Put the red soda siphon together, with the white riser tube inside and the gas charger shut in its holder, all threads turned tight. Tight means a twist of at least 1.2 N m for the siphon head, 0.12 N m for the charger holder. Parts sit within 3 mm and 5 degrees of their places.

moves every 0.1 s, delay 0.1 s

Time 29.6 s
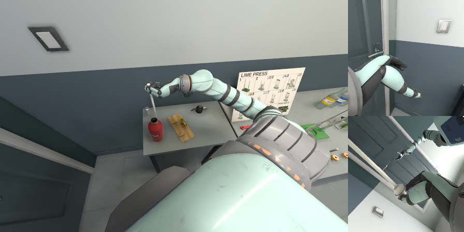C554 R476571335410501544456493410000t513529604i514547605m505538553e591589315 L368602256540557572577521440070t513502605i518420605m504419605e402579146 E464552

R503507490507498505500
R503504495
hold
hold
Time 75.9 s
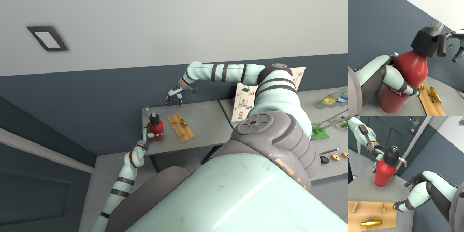C554 R502621357505598478400505499035t513507605i513572605m505537562e584559334 L479643332578527556558500418073t512498606i518412602m505413606e444623217 E464552

R516532510495483501500 Lt498464496i500518503m499519499
R515533508495483500500
R512532504495484499500
R510531500496485500500
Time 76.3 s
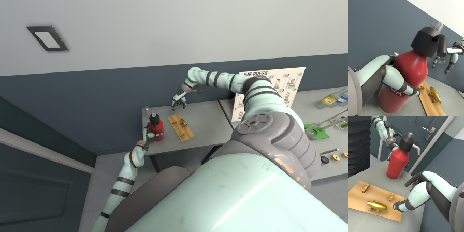C554 R510636362510595472404502473035t513507605i513572605m505537562e576571335 L479643331578527556558500418072t512497606i519412602m505413606e444623217 E464552

R506523498497488500500
R503515497498492499500
R502507497
hold
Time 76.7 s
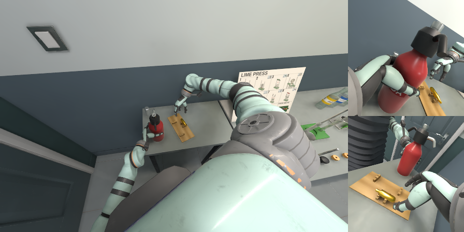C554 R513647362515594468410499456035t513507605i513572605m505537562e567579336 L480643331578527556558500418072t512498606i519412602m506413606e444623217 E464552

R500498499500500500500
hold
hold
R500500497i500498500
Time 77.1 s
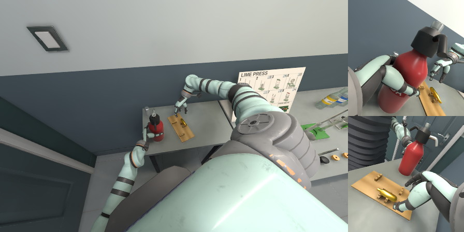C554 R514647362515594468411500455035t513507605i513572605m505537562e567579336 L480643331578527556558500418072t512497606i519412602m506413606e444623217 E464552

R502502494t500503500i500495500
R504505490
R505507488501499500500i500495500
R506510486t500503500i500495500
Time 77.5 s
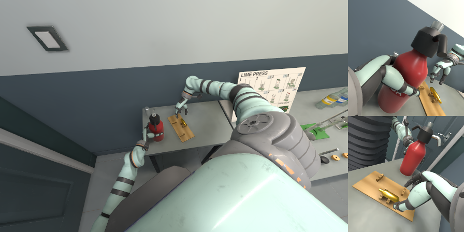C554 R515649359515594468411500455032t513508605i513568605m505537562e569580335 L480643331578527556558500418072t512497606i519412602m506413606e444623217 E464552

R506512486i500495500
R505513488500499499500t500503500i500495500
R503512490t500504500i500495500
R502509493t500504500i500495500
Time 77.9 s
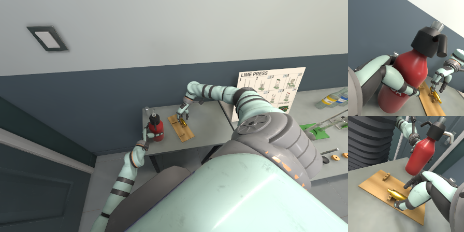C554 R517655354516594469411500454026t513511605i513563605m505537562e572582332 L480643331578527556558500418072t512497606i519412602m506413606e444623217 E464552

R502506496t500505500i500495500
Rt500505500i500495500
Rt500505500i500495500
Rt500506500i500495500
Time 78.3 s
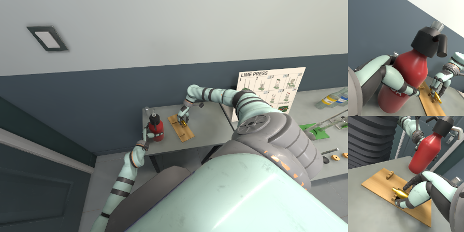C554 R518658352517594469411501454018t513516605i513557605m505537562e572584331 L480643331578527556558500418072t512497606i519412602m506413606e444623217 E464552

R499499499500501500500t500506500i500495500
Rt500506500i500495500
R500498499500499500500t499506500i500494500
R500498499t499501500i500496500
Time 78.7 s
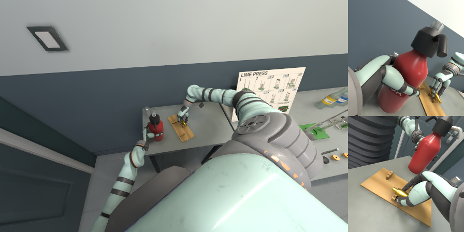C554 R518658352516594469411501455010t513522605i513552606m505537562e572584331 L480643331578527556558500418072t512497606i519412602m506413606e444623217 E464552

Rt500506498i501494498 Lt497465497m499520500
Rt501511497i502490496m500500497
Rt502516495i503487494
Rt501512497i501490497m500500498
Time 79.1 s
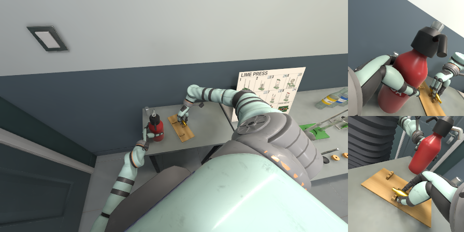C554 R518658352517594469411501454008t513523605i513550606m505537562e572584331 L480643332578527556558500418073t512498606i519412602m506413606e444623217 E464552

Rt500503499i500497499m500500501
R499499499501501499500t500498500i499501500m500500502
Rt500497500i500501500
R500499500500499500500t500497500i500502500
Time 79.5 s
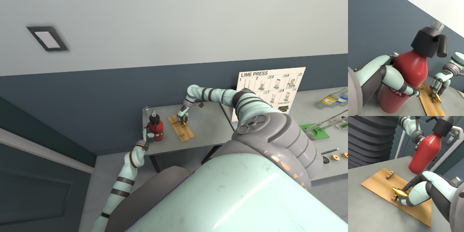C554 R518658352517594470411501454009t513523605i513551606m505537561e572584331 L480643331578527556558500418073t511498606i519412602m506413606e444623217 E464552

R500500500t500497500i500503500m500500501
R500501499t500495500i499507500
Rt500498500i499507500
Rt500501500
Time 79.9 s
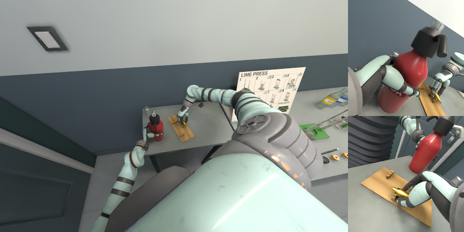C554 R518659353517594470412501453013t512520605i513553605m505537562e571584331 L480643331578527556558500418073t511498606i519412602m506413606e444623217 E464552

R499499499t500502500
hold
Rt500505500i500496500
Rt500506500i500494500
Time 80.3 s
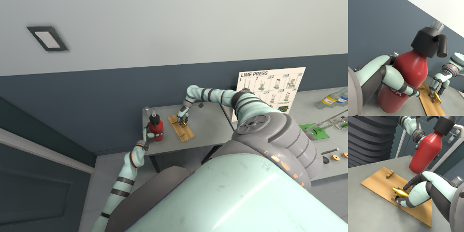C554 R518659352517594470412501453016t513519605i513559606m505537562e571584331 L480643331578527556558500418073t511498606i519412602m506413606e444623217 E464552

R500498499500500501500t500506500i500494500
R500498499500501501500t500505500i500494500
Rt500505500i501494500
R500499499t500501500
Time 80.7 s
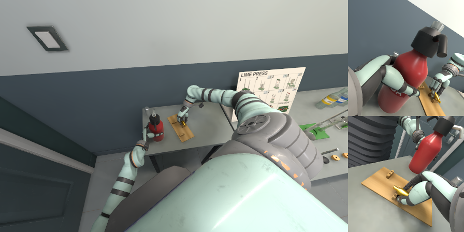C554 R518659352516594469411500454007t513525605i513553606m505537562e572585331 L480643331578527556558500418073t511498606i519412602m506413606e444623217 E464552

Rt501506498i501494498
Rt501511496i501490496m500500497
Rt502516495i502487495
Rt501514495i502487495
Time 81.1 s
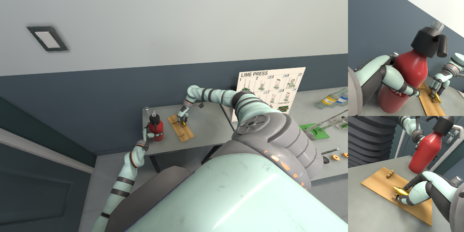C554 R518659352516594469411500454005t513526605i513550606m505537562e572585331 L480643332578527556558500418073t511498606i519412602m506413606e444623217 E464552

Rt501514495i502487495m500500497
R500497499
R500494499t501513496m500500497
R499491499
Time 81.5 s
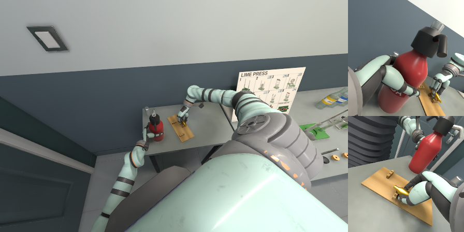C554 R518659352516594469411500454003t513528604i513550605m505537559e572584331 L480643331578527556558500418073t511498606i519412602m506413606e444623217 E464552

R499484499
R500476499501500501500m500500498e510484503
R499470498505498506500e518480500
R498468497509495510500
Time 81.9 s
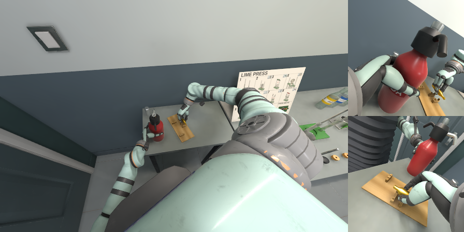C554 R518653352516594470411500454003t513527604i513549605m505537556e575580332 L480643331578527556558500418073t511498606i519412602m506413606e444623217 E464552

R497468495511494512500t502514496m500500498 Lt499465497
R495468495512495513500
R493468494512495513500
R492469493511494513500
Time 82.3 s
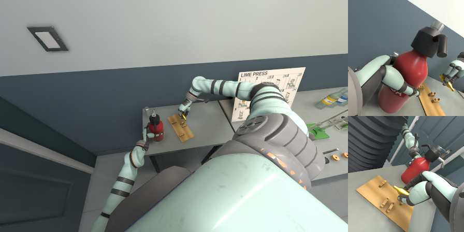C554 R516639352501599487415493447003t513527604i513549605m505537554e585572329 L479643332578527556558500418073t512498606i519412602m506413606e444623217 E464552

R490470493511494513500
R489471492512495513500
R488472491512495512500
R487473491512494512500
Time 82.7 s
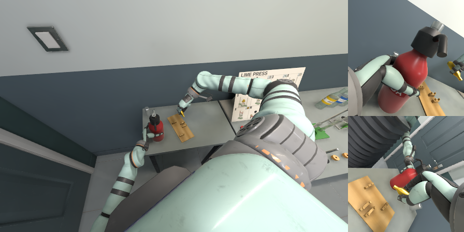C554 R511626349482598504422488438003t513528604i513550605m505537553e593566325 L479643332578527556558500418073t512498606i519412602m506413606e444623217 E464552

R485475491511494513500
R485475490511495513500
R484476490512495513500e507499493
R483478489512494513500e505502494
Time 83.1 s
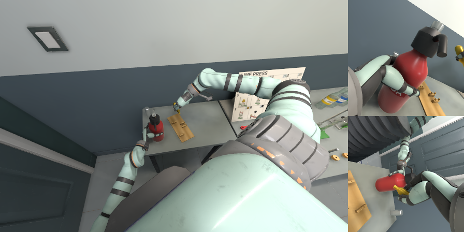C554 R505617347465592517429486431003t513528604i513550605m505537553e597564322 L479643332578527556558500418073t512498606i519412602m506413606e444623217 E464552

R483479489512494513500
R482481489512494513500
R482482489511495513500
R481483488512495513500
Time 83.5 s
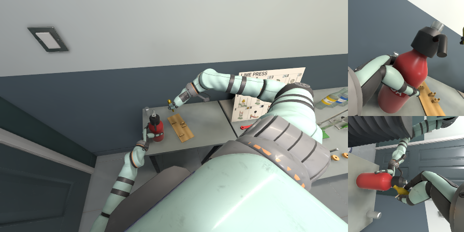C554 R496606342444577531439488421003t513528604i513550605m505537553e599566319 L479643332578527556558500418073t512498606i519412602m506413606e444623217 E464552

R480485488512494513500
R479487488512494512500
R478489488512495513500
R479493487512494513500
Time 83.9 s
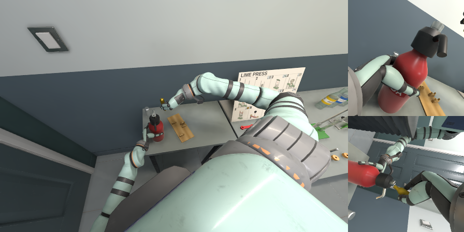C554 R487599338428559538448492415003t513528604i513550605m505537553e597575318 L479643332578527556558500418073t512498606i519412602m506413606e444623217 E464552

R480499488511495512500
R482504490510495511500e489528492
R489507492508496508500e492522491
R496507496505498505500
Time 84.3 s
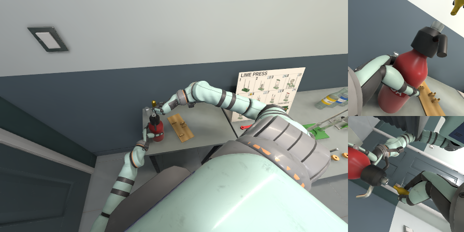C554 R478598333416537540456498410003t513528604i513550605m505537553e592588315 L479643332578527556558500418073t512498606i519412602m506413606e444623217 E464552

R500504498
R500501499
hold
hold
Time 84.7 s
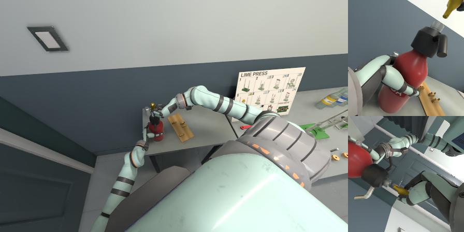C554 R477600332414532540458500409003t513528604i513550605m505537553e591592312 L479643332578527556558500418073t512498606i519412602m506413606e444623217 E464552

R500500499501500499500
R499502499
R499504499502500499500
R499506499502500498500
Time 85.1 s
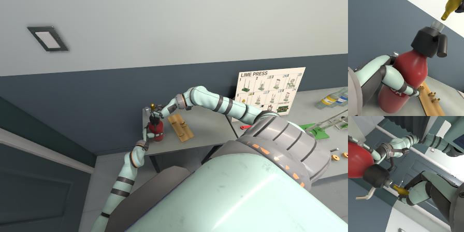C554 R477601332414532540458501409003t513528604i513550605m505537553e591592312 L479643332578527556558500418073t512498606i519412602m506413606e444623217 E464552

R499507499
R499507499
R500506499
R500503499
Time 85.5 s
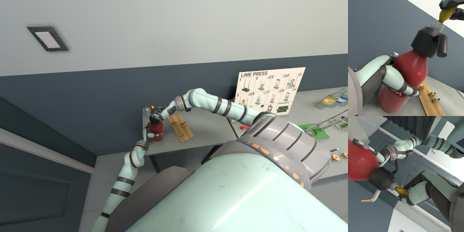C554 R477605332415533540458503409003t513528604i513550605m505537553e590593311 L479643332578527556558500418073t512498606i519412602m506413606e444623217 E464552

R500501499
R500501500
hold
R500500499
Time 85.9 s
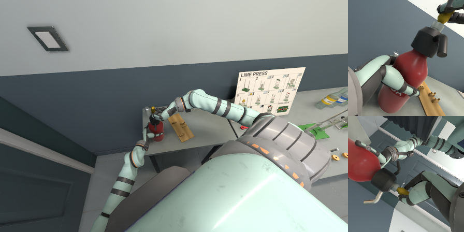C554 R477606333415533540458503409003t513528604i513550605m505537553e590594311 L480643332578527556558500418073t512498606i519412602m506413606e444623217 E464552

hold
hold
Rt502510497i502490497
R500499499499500501500t501503499i501497499
Rt500499500i500501500
